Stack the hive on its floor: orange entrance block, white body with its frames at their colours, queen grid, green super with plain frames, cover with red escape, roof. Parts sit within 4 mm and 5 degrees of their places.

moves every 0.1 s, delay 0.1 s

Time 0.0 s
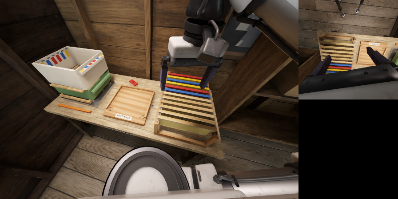C549 R524551306501600499400500495110e579536248

hold
R500497500
R500490500e500491500
R500482500e500482500
R500478500e500477500
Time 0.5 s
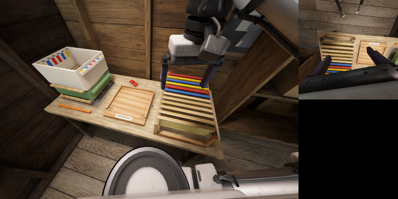C549 R524551306500600499400500495110e579537248

R500480500e501479500
R500486500e501485500
hold
hold
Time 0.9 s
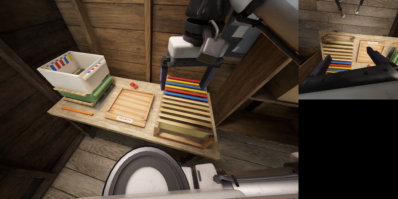C549 R524552306501600499400501495110e579537248

hold
hold
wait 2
B500503498
B500508496
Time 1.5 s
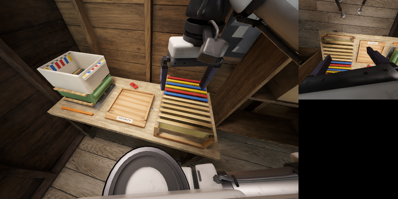C549 R524551306501600499400501495110e579536248

B501513494
B501517492
B501521490
B502526488
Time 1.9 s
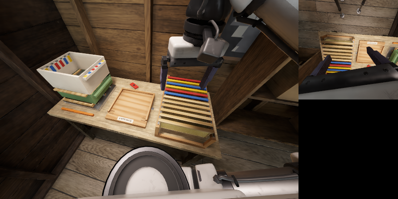C549 R524551306501600499400500495110e579536248

B502530486
B502533484
B502536483
B503538482
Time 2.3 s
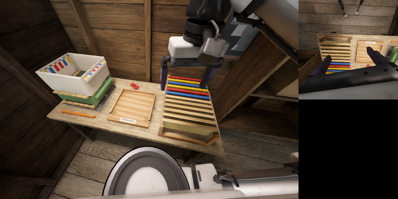C549 R524551306501600499400500495110e579536248

B503541481
B503543480
B503544479
B503545478
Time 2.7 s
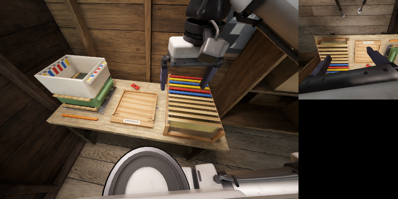C549 R524551306500600499400500495110e579536248

B503546478
B503546478
B504545478
B504544479
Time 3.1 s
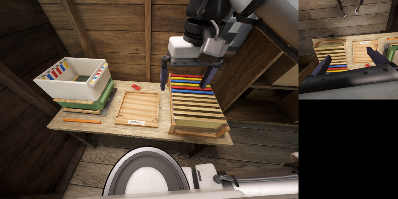C549 R524551306501600499400500495110e579536248

B503543480
B502541481
B502539481
B503536482
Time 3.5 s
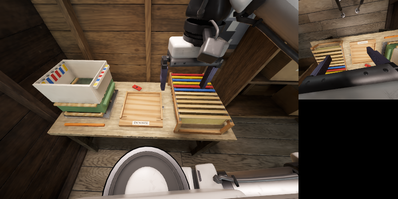C549 R524551306501600499400501495110e579536248

B503532484
B502529486
B501525488
B501521490
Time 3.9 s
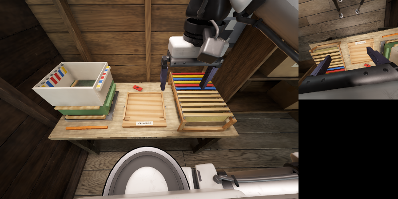C549 R524551306501600499400501495110e579536248

B501517492
B501513494
B500508496
hold
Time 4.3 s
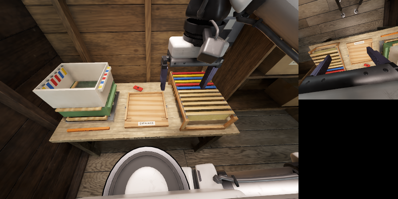C549 R524551306501600499400501495110e579536248

hold
hold
hold
hold
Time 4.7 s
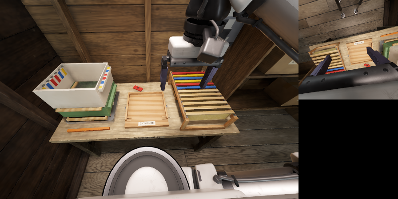C549 R524551306501600499400500495110e579536248

hold
hold
R488507504500504501500e499499508
R474514508500507501500e499500521
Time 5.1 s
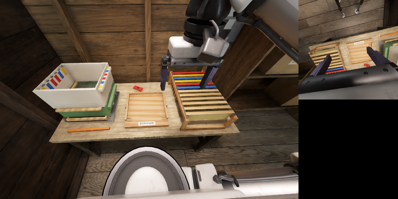C549 R524552306500600499400500496110e579536248

R461520513500511501500e497500535
R454524515500513502490e493499542
R450526516500515502500e490497543
R448526516500515502480e486492541
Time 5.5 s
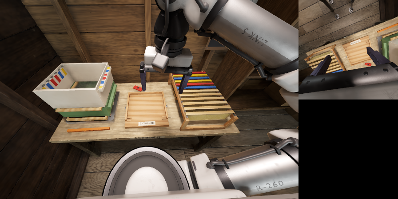C549 R508560311499600499401499512110e578536261

R448526515501515503500e483494543
R448526515501515503485e482503551
R448527514501515503500e478510557
R448527514501515502491e473511557
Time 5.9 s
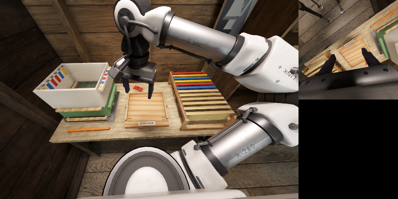C549 R486571318496600501406496533081e571534280

R448526513501515502500e469513555
R448526512501515503491e465515553
R447527511501515503500e462517551
R447527510501515502491e457512545
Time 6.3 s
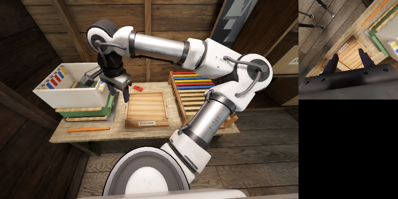C549 R465582323494600503415493552063e559539303

R447527509501515502500e455514541
R447526508502515502490e454509534
R447527506502515502500e452505529
R447527506502515502491e449512528
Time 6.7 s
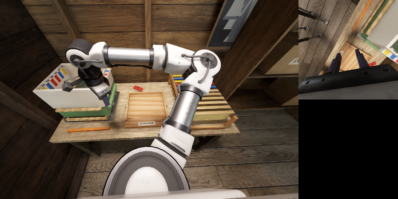C549 R443594326493600507428491569044e540544320

R446527505502515502500e448514525
R446527504502515502494e446510519
R447527502502515501500
R447527501502515501500
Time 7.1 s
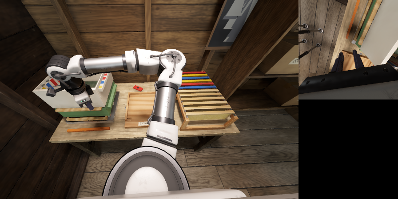C549 R422605328493599511444487582029e519547330

R447527501502515501500
R447527500502515502500
R448527499502515501500
R447527498502515501500
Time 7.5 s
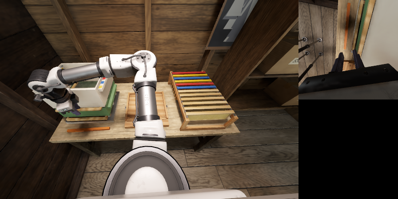C549 R400616328495599515463485592029e495550333

R447527498502515501500
R448528498502515501500
R452529498502514500500
R457530498502512500500
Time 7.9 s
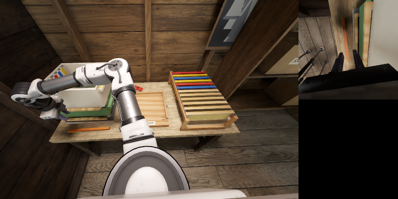C549 R378627327497598518483482597029e471556331

R469536498502509500500
R482544500501505501500
R493553501
R498557501
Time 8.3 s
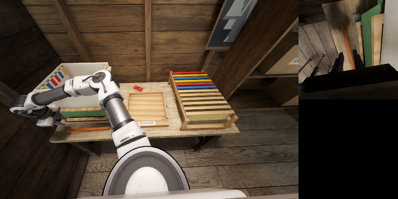C549 R367642326499598520494480598029e456565326

R500558501
R500554502
R500545504500501500500
R500534505
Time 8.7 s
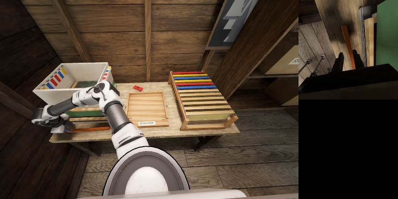C549 R367665327499598520494480598029e453578325

R500519503
hold
hold
hold
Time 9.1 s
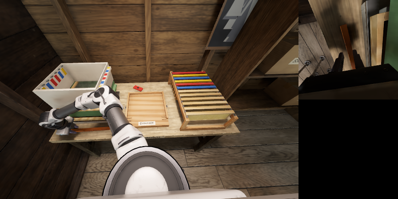C549 R367672328499598520494480598029e452583324

R499508504
R499517506500499500500
R499522506
R499519505
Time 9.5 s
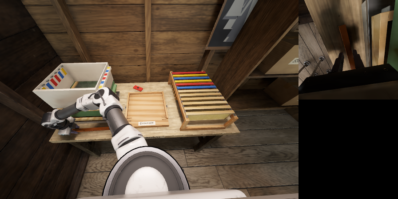C549 R367677330499598520493480598029e451585324

R500512503
hold
hold
R500501500500500500471
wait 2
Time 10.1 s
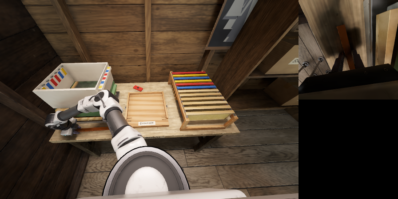C549 R366680331499598520493480598029e450588323

hold
hold
hold
hold
hold
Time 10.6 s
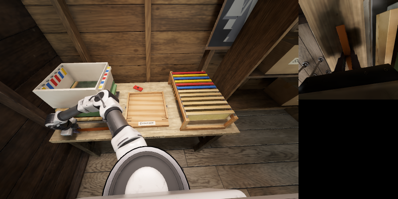C549 R366680331499598520493480598017e450588323

R500487498
R501472495
R501457493
R501451491
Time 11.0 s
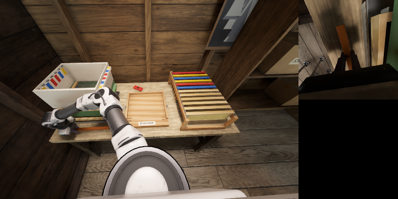C549 R367673329499598520493480598017e451585324

R499446494
R500445498
R503444501
R506444501
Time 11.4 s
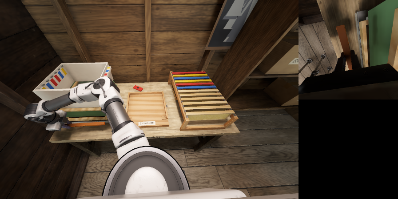C549 R367651327499598520494480598017e454573326

R511445503
R516446504
R524450506499500500500
R531455507498500500500
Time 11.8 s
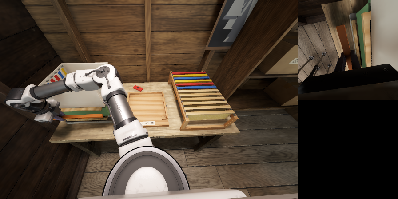C549 R372628328499598520494480598017e461560327

R539462509497500499500
R544469510
R549477511497500500500e550488509
R552484512497501500500e553494508
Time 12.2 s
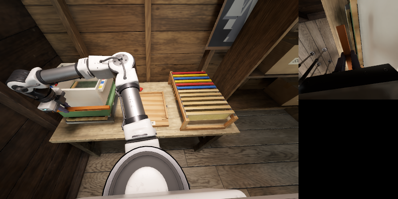C549 R389614332499599517494483598017e477550331

R555491512497501499500
R555496512497500499500
R555499512497500499500
R555500512497501500500
